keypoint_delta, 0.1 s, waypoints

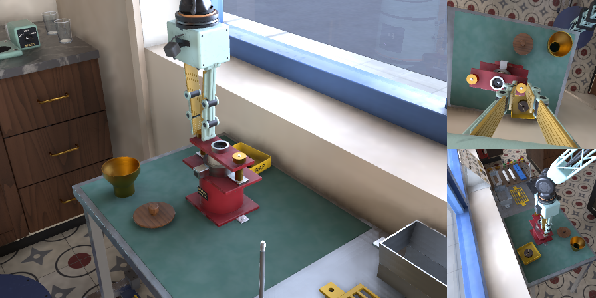R -59 499 990, 0 100 0, -62 0 79, 29. Base. Camera 677, -1 49 87, 100 2 0

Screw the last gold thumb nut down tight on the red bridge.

R500500500475500519524500481 B500500500
